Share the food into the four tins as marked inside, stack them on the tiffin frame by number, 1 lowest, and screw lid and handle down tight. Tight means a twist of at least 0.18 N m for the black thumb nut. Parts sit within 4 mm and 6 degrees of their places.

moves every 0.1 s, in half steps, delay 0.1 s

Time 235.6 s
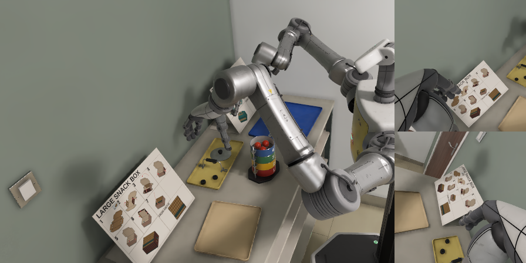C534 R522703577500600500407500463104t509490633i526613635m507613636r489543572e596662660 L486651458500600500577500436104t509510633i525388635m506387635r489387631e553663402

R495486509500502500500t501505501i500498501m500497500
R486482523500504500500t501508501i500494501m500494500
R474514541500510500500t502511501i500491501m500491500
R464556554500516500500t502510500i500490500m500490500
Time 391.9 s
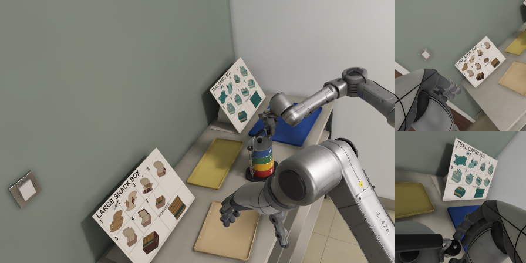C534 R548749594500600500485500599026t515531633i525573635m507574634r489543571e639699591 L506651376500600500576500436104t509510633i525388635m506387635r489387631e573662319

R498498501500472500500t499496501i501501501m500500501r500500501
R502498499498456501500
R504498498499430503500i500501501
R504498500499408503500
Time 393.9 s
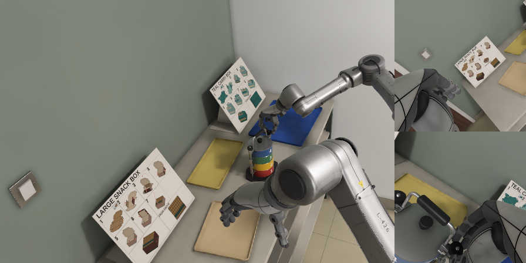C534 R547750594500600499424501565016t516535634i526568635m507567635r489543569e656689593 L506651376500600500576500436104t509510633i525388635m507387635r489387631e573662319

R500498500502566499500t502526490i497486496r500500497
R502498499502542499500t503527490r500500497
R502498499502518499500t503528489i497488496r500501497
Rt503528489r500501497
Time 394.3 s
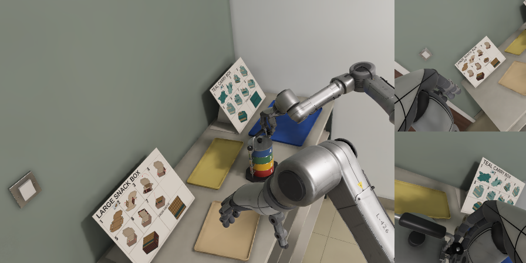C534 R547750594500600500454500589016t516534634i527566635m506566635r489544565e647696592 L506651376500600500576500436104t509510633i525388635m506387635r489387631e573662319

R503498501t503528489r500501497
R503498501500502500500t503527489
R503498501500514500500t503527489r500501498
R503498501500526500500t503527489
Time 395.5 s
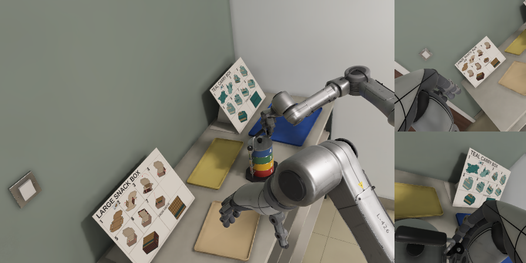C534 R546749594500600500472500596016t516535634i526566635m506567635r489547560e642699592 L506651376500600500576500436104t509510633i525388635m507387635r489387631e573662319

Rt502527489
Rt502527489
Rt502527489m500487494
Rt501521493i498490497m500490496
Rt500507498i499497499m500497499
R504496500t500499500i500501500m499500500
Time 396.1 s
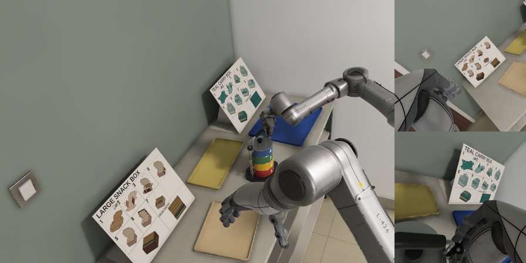C534 R546749594499600500477500597017t516534634i526567635m507567635r489547560e640700591 L506651376500600500576500436104t509510633i525388635m506387635r489387631e573662319

Rm499501500
R503494501
Rt500500499i500501500m500501500
R502494499t500498500i500503500m500503500
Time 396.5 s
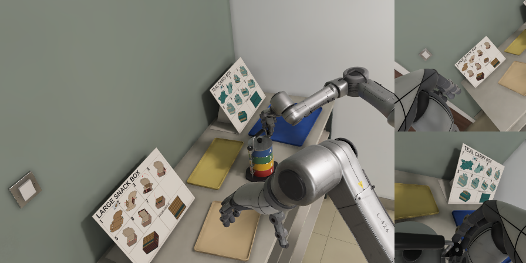C534 R547749594500600500477500597021t515531634i526569636m506568635r489547560e640699591 L506651376500600500576500436104t509510633i525388635m506387635r489387631e573662319

R502488499t499495500i500507500m500507500r500499503
R502478499t499491500i500509500m500509500r500499506
R502462499t498490500i500510500m500511500r500499506
R504448498t498489500i500510500m500511500r500499506e492476497
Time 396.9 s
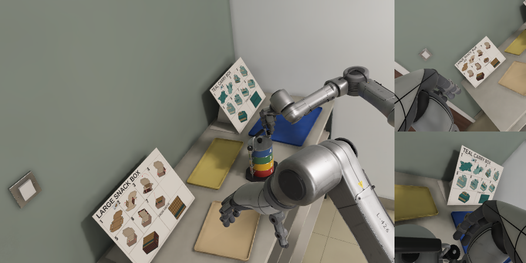C534 R547745594500600500477500597039t514523634i526578636m506578635r489546566e640698591 L506651376500600500576500436104t509510633i525388635m506387635r489387631e573662319

R506432500t498490500i500511500m500511500r500498505
R513426501t498489500i500511500m500511500
R539434510t498489500i500511500m500511500r500499502
R565448520t498490500i500510500m500510500
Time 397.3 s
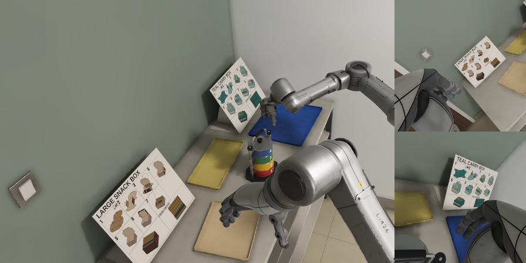C534 R548733594499600500477500597063t512512634i526590636m506591635r489544570e641693591 L506651376500600500576500436104t509510633i525388635m507387635r489387631e572663320

R584462530
R591474531
R590480529
R581482527
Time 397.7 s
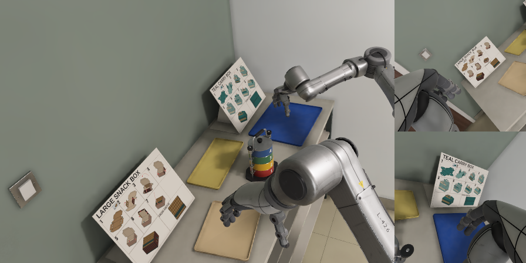C534 R565726601499600500477500597079t511504634i526598636m507599635r489544571e658681591 L506651376500600500576500436104t509510633i525388635m506387635r489387631e573663319

R563486521
R543490514
R523492508
R509496501
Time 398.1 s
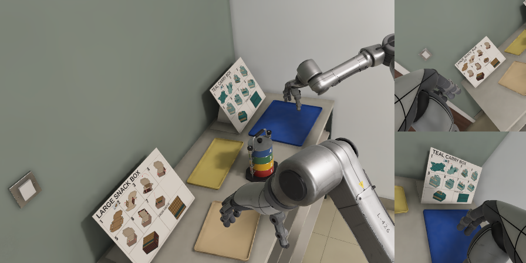C534 R577723605499600500477500597079t511503634i526598636m507599635r489544571e674667586 L506651376500600500576500436104t509510633i525388635m506387635r489387631e572663320

hold
hold
hold
hold
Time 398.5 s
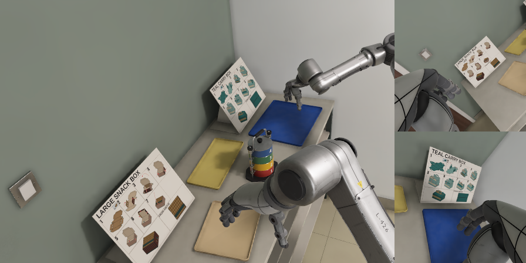C534 R577723605500600500477500597079t511503634i526598636m507599635r489544571e674666586 L506651376500600500576500436104t509510633i525388635m507387635r489387631e572663320

hold
R502498499
hold
hold
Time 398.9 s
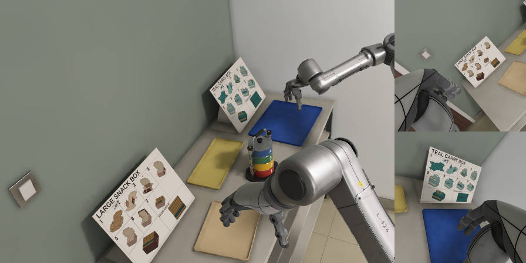C534 R577723605500600500477500597079t511503634i526598636m507599635r489544571e674666586 L506651376500600500576500436104t509510633i525388635m507387635r489387631e572663320

hold
hold
hold
hold
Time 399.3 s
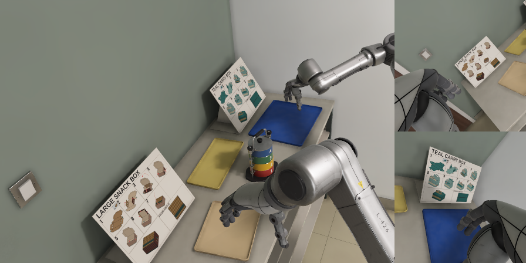C534 R577723605500600500477500597079t511503634i526598636m507599635r489544571e674666586 L506651376500600500576500436104t509510633i525388635m506387635r489387631e572663320

done
